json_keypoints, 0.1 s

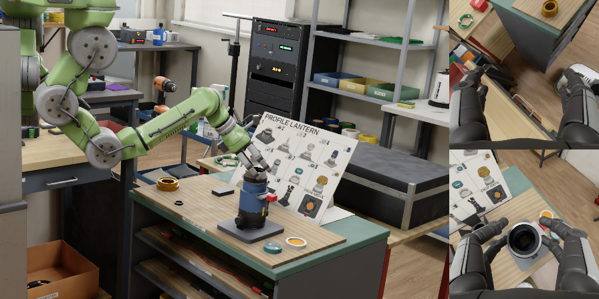R 517 -399 209, 56 -37 -74, -55 -84 0, 50, tips 18 -33 147, 18 33 147, -18 35 146, -18 -35 147. L 339 348 200, 52 -37 -77, -76 -62 -22, 126, tips 18 74 147, 18 -74 147, -18 -74 147, -18 74 147. Base. Camera -702 -1548 744, 66 70 -28, 74 -66 8
{"right": {"points": [449.4, -355.2, 297.6, 536.3, -370.0, 209.0, 497.8, -428.6, 208.8], "thumb": [18.1, -33.2, 146.8], "index": [18.4, 32.9, 146.8], "middle": [-18.4, 34.6, 146.5], "ring": [-18.4, -34.8, 146.6]}, "left": {"points": [277.2, 392.2, 293.1, 284.1, 303.1, 184.7, 394.7, 393.1, 216.3], "thumb": [18.4, 74.0, 146.6], "index": [18.4, -74.1, 146.5], "middle": [-18.4, -74.1, 146.5], "ring": [-18.4, 74.1, 146.5]}, "base": [0.0, 0.0, 0.000]}

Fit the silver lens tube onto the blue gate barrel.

{"right": {"points": [449.7, -355.6, 295.4, 537.3, -368.8, 206.5, 496.8, -430.3, 206.3], "thumb": [18.1, -36.2, 146.8], "index": [18.4, 35.9, 146.8], "middle": [-18.4, 15.6, 142.5], "ring": [-18.4, -13.8, 141.6]}, "left": {"points": [277.0, 392.1, 293.3, 284.0, 303.1, 184.9, 394.6, 393.1, 216.4]}, "base": [-0.1, 0.2, 0.000]}
